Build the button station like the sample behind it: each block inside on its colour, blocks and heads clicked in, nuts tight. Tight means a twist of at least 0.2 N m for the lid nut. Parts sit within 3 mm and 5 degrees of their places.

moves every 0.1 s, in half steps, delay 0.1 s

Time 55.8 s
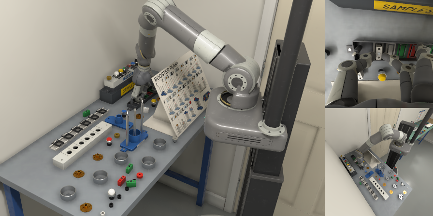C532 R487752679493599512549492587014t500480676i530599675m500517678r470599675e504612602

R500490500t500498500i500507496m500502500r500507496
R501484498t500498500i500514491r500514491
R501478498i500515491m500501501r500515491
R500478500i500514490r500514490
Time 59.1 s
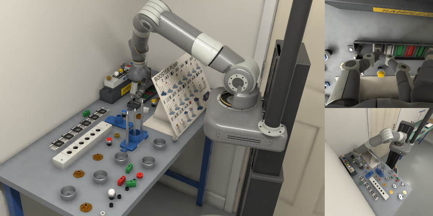C532 R485749680503600507549492587000t500489675i530621660m500507678r470621661e500618600

R502492494500476500500t500490500i500501499m500511500r500501499
R505498491500462500500i500502498m500512500r500502498
R508500488502450501500t500492501i500503497r500503497
R509498486501438503500
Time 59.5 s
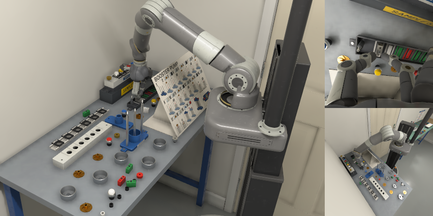C532 R486747678502600508528492596014t500480675i530622659m500518678r470622659e502614601

R509500484499430502500i500502498r500502498
R509500484499426502500
R507500483499424502500e541470530
R507498483499424502500
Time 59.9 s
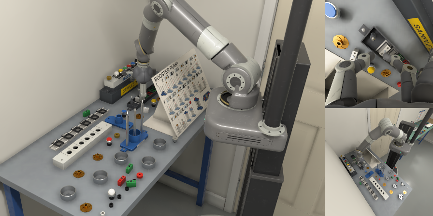C532 R487747675496600508474491596020t500477675i530624657m500521678r470624657e510605606

R508498481497424501500
R509498484497426501500
R509500484497426501500
R507500483497424501500
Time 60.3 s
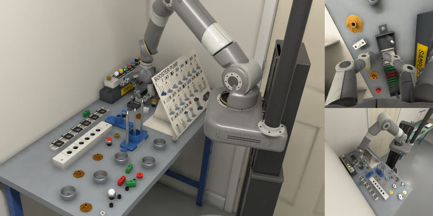C532 R489747671491600503426492566020t500477675i530624657m500521678r470624657e520600613

R507498483497424501500
R509500484497426501500
R509500484496426499500
R507498483496424499500
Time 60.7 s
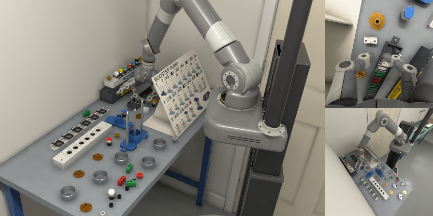C532 R491747667491600496401492515020t500477675i530624657m500521678r470624657e528598620

R505498483498424499500
R505500485498426499500
R505500483496426499500
R507500483498424499500e506502508
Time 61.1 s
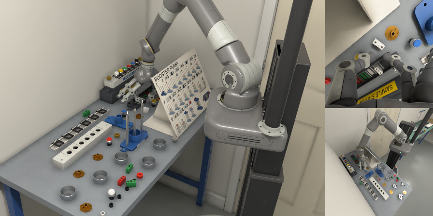C532 R492746663496599490410492458020t500477675i530624657m500521678r470624657e533598624

R507500483498426499500
R505500483499430497500
R505500485499436497500
R504500487499446497500
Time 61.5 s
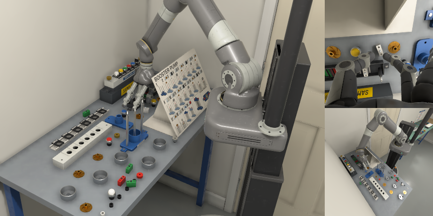C532 R494746660503599489446492416020t500477675i530624657m500521678r470624657e534599626

R504500489501456498500
R502500492501468498500
R500498494500480500500
R501500498500490500500
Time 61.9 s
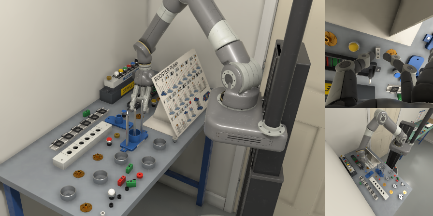C532 R495746658507599490473492404020t500477675i530624657m500521678r470624657e535598626

hold
R500500500
hold
R500500500
R502508501
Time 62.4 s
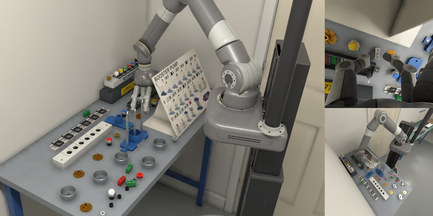C532 R495746658507599490476492403020t500477675i530624657m500521678r470624657e535598626

R502516501500502500500
R502522501
R500522500500502500500
R501520498
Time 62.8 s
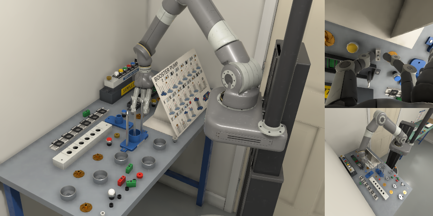C532 R495750658507599490475492404020t500477675i530624657m500521678r470624657e534600627

R501516498
R500510500
R499506502
hold
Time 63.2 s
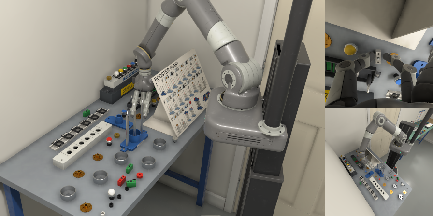C532 R495753658507599490475492404020t500477675i530624657m500521678r470624657e533603628

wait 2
Rt500504500m500496500
hold
Rt500504500m500496500
Rt500504500m500495500
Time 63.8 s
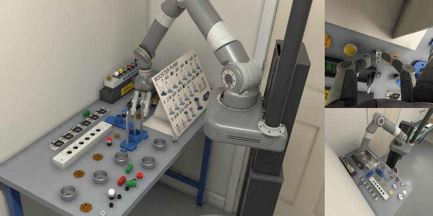C532 R495753658507599490475492404014t500480675i530624657m500518678r470624657e533603628

Rt500504500
Rt500499500m500499500
Rt500502499i500498502m500495498r500498502
Rt500505498i500494505m500491496r500494505
Rt500507497i500493506m500489495r500493506
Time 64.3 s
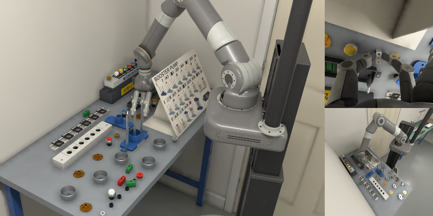C532 R495753658507599490475492404011t500481676i530624657m500516678r470624657e533603628

Rt500507497i500492506r500492506
R500490500t500508497i500492506r500492506
R498472499i500492506r500492506
R495454511i500492505r500492505
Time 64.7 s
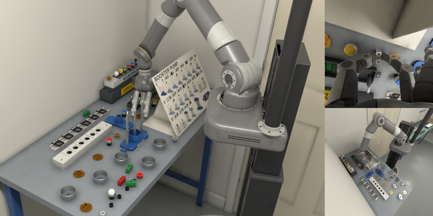C532 R495753658507599490474492404009t500482675i530615665m500514677r470615665e533602628

R490442532i500492505r500492505
R485444562498506499500i500492505r500492505
R482460593498518499500t500507498i500492505r500492505
R484480606500530500500i500492504r500492504
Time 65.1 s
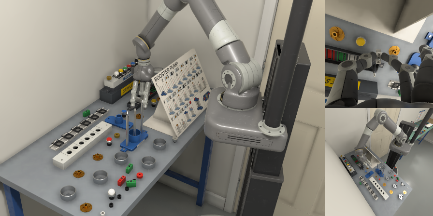C532 R493741665507599490473492404009t500482675i530605671m500515677r470605671e536599627

R490498606500536500500
R494522580500530500500i500495502r500495502
R498548541500516500500
R498554512
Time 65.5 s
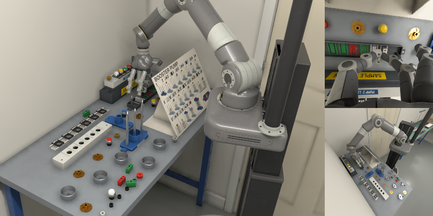C532 R490740686505599487452491413009t500482675i530597675m500515677r470597675e535609635

R500540500
R501524498502500501500
R500512500
R500506500502500501500
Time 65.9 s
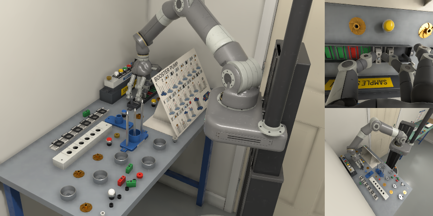C532 R490749688505599487450492414009t500482675i530596676m500515677r470596676e534616638

hold
hold
hold
hold
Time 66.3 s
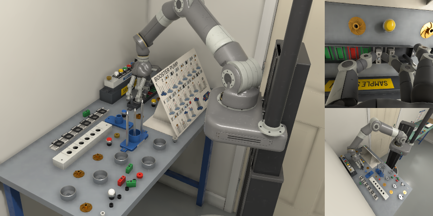C532 R490750688505599488450492414009t500482675i530596676m500515677r470596676e534616638

hold
R500502500501500498500
R500504500
R500506500
R500508500
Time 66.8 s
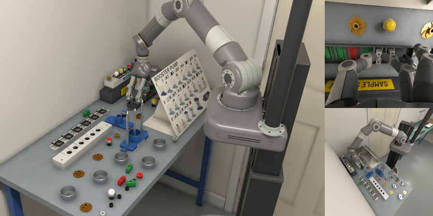C532 R490751688505599488449493414009t500482675i530596676m500515677r470596676e533617638

R500508500
hold
hold
R501500498
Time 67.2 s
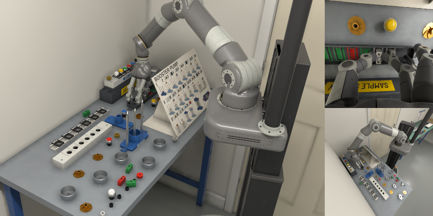C532 R490752688505599488449493414009t500482675i530596676m500515677r470596676e533618638

hold
Rt500505498i500499501m500492498r500499501
Rt500502499i500499500m500497499r500499500
R500498500t500499500i500500499m500501500r500500499
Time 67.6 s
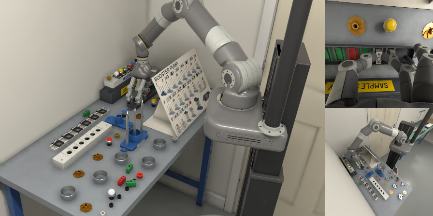C532 R490752688505599489449493414009t500482675i530596676m500515678r470596676e533617638

Rt500498500i500501500m500502500r500501500
Rt500497500i500501500m500503500r500501500
Rt500497500m500503500
R500496500m500503500
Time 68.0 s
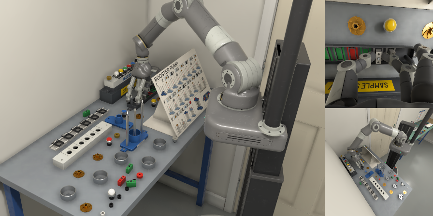C532 R490752688505599488449493414014t500480676i530596676m500517677r470596676e533617638

R500490500m500503500
R500484500
R501478498t500499500i500514492r500514492
R501476498i500519489m500501500r500519489
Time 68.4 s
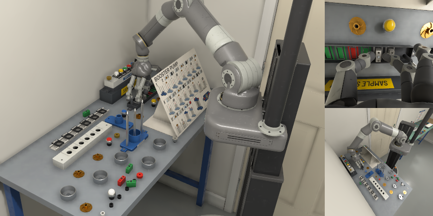C532 R490749688505599489449493414018t500478676i530596676m500519677r470596676e533616638

R500484500i500520488r500522486
R500494500498500499500i500516489m500501501r500516489
Ri500510492r500510492
Ri500506495r500505495
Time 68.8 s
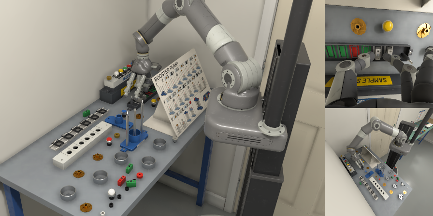C532 R490746688505599488449492414020t500477676i530620661m500521678r470621660e534614637

Rt500504500i500503497m500496500r500502498
R500500500503500503500t500505500m500494500
R497498501504500508500
R498498499504500508500t500505500m500494500
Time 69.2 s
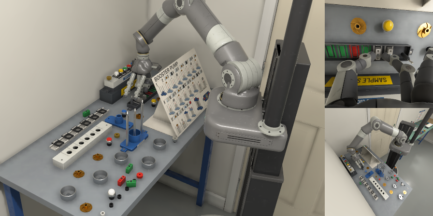C532 R490747688504599489450493414013t500481676i530622660m500517678r470621660e534614637

R500500500504500508500t500505500m500494500
R497502501505500510500t500505500m500494500
R497502501505500510500t500505500m500494500
Rt500505500
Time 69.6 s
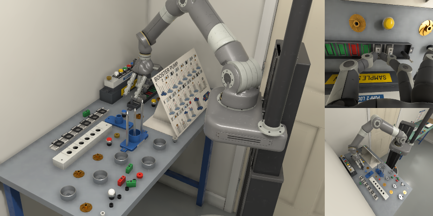C532 R489747688497600492450492414001t500486676i530621660m500510678r470622660e537611637

R500502500t500505500
R500510500t500508497i500502498m500486494r500502498
R500516500t500513494i500496503m500478489r500496504
R500514500t500506497i500489509m500488495r500489509
